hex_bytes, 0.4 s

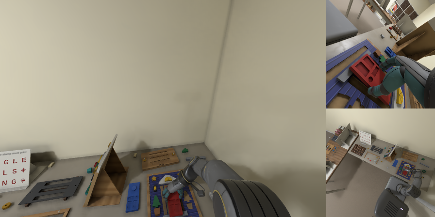R 50 609 319, 0 100 0, -99 0 -11, 55, tips 13 6 104, 20 73 105, 5 74 105. Base. Camera 643, 0 39 92, 100 0 0

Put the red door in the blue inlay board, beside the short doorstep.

7F880278480080080087480F8EF7E47F47A07FF8017717F2800800800
